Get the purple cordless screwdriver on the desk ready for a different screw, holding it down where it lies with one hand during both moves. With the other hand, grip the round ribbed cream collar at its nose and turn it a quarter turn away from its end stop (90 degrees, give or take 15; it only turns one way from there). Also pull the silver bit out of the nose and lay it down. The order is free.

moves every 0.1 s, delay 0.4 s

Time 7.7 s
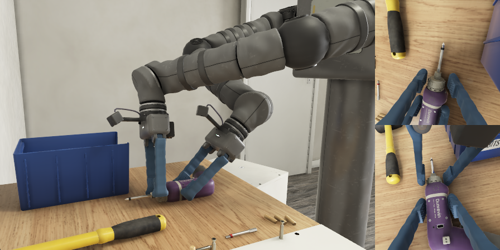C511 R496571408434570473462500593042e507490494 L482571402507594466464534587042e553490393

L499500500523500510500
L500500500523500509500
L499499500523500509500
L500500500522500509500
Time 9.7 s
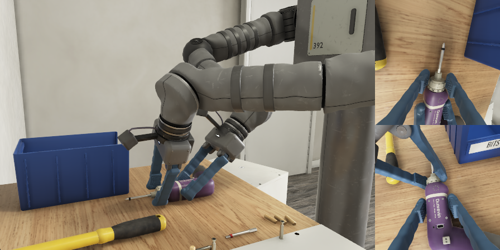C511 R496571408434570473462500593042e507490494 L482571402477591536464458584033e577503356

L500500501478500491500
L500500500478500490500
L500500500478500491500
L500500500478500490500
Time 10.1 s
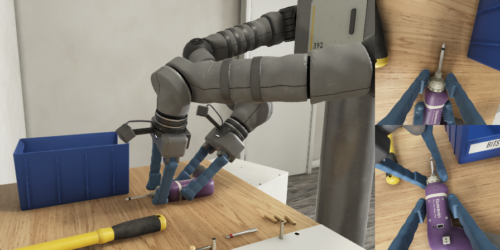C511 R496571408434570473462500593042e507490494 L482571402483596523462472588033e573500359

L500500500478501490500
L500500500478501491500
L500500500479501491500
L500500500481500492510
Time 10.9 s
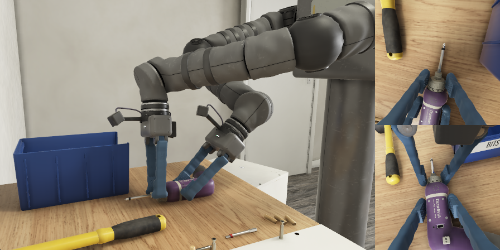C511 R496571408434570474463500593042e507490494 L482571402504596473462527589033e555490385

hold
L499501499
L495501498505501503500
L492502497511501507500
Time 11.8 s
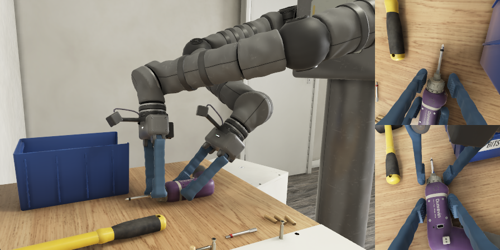C511 R496571407434570473462500593042e507490494 L481571401504595469463530588043e554490390

L488502495516501511500
L491502497512500508500
hold
L498500500
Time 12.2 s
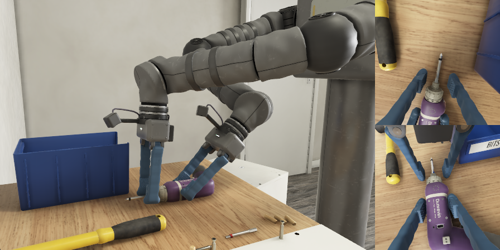C511 R496571407434570473462500593042e507490494 L477572400492599489461507592043e559491377

hold
hold
hold
hold
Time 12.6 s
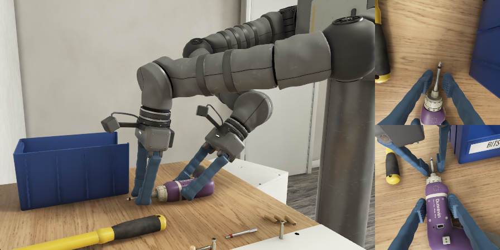C511 R496571407434570473462500593042e507490494 L474572399482598504461490592020e564494369

hold
L500501500500501500500
L499501501499502500480
hold
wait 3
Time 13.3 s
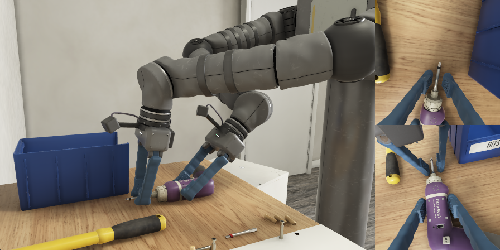C511 R496571407434570473462500593042e507490494 L474572399481598504461489591020e564494369

L500500501
hold
L498500500
L495500499
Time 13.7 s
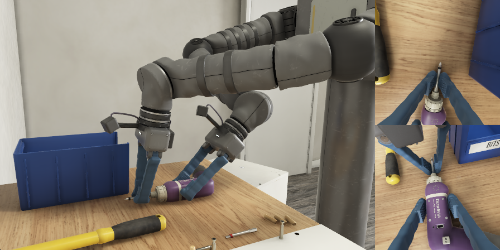C511 R496571408434570473462500593042e507490494 L474573399482598503463490592004e564495369

L492500497
L489500496
L487500495
L487500494
L489500491499500500500
L492500489498500499500
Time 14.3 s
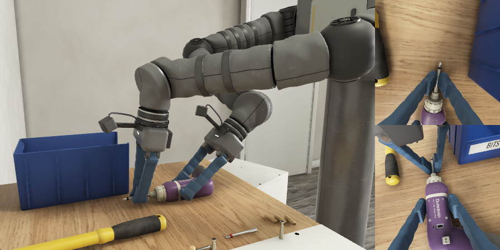C511 R495571407434570473462500593042e507490494 L472572398482598503463490592004e563494370

L496501486496500499500
L499501484495500498500
L502502481495499498500
L503503481495500498500
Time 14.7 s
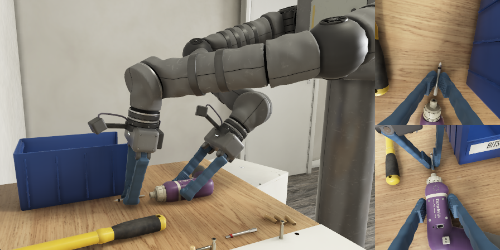C511 R495571407434570473462500593042e507490494 L468572396482598503463490592004e560494375

R502503500 L503506484496500498500
R502501500 L503507489496500498500
L502506494
hold
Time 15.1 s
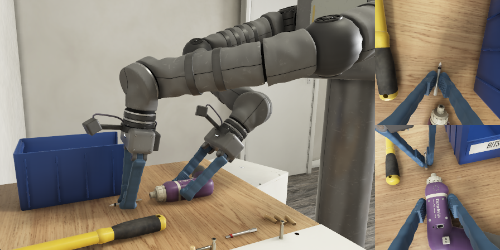C511 R495571407434570473462500593042e507490494 L468573391484599498462495592004e559493377

hold
hold
R501500500500500499524 L500500500500500500514
hold
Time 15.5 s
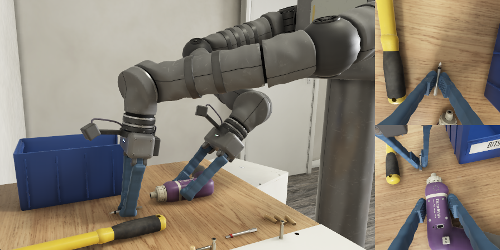C511 R496571407434570473462500592042e507490494 L469575387486599494462500593004e559493378

hold
hold
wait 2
R500499501 L499499501500500500503
R502492501500500499500 L500492501
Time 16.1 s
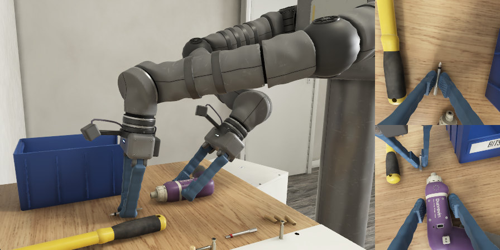C511 R496571407435571473462500592058e507490494 L469575387486599494462500593012e559493378

R504484502501500498500e495487501 L501482500500500500504
R507473503502500496500 L503469496
R509465505503500495500 L506461492500500500504
R510461509503500493500 L509457490e508479471
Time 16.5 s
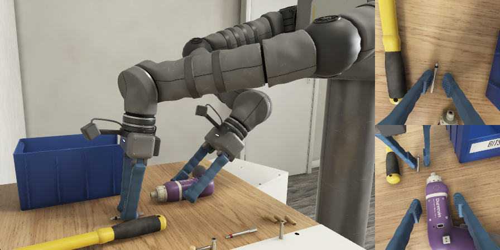C511 R496571407435571473462500592066e507490494 L469575386486599494462500593021e559493377

R511460512503500493500 L511456487500500500504
R510461517503501493500 L514458484
R509464520503500494500e491469516 L515461482
R506469521503500495500 L515467482
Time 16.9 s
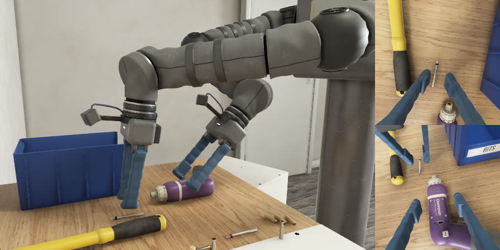C511 R498564409437574474462500592066e505485495 L470566386486599494462500593029e560489373

R505476518502500495500 L513474485
R503486512 L509484490
L504492495500500499503
R500498502
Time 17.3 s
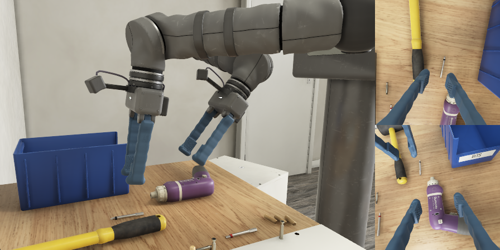C511 R502550414443579477462500592066e501475500 L474552381485599494462500593033e564483362

hold
L500500501500500500500
hold
L500500500
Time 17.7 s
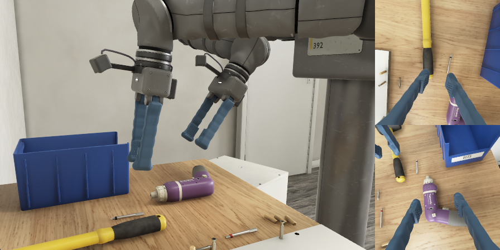C511 R503544418447582478462500592066e500469505 L477545377485599494462500593033e567479356

hold
hold
hold
hold
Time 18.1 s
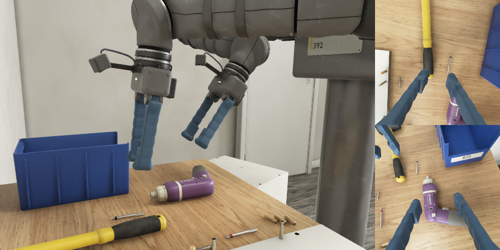C511 R503544418447582478462500592066e500469504 L477545377486599494462500593036e566479357

hold
hold
hold
hold
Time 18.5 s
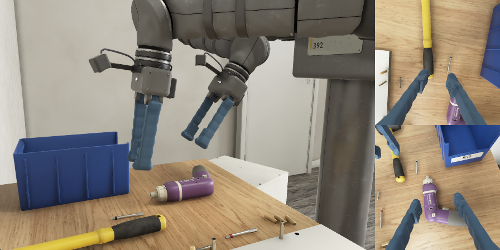C511 R503544418447582478462500592066e500469504 L477545377486599494462500593036e567479357

hold
hold
hold
hold
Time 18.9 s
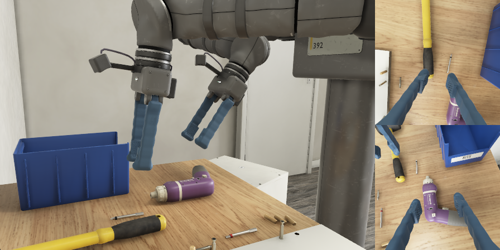C511 R503544418447582478462500592066e500469504 L477545377486599494462500593036e567479357

done
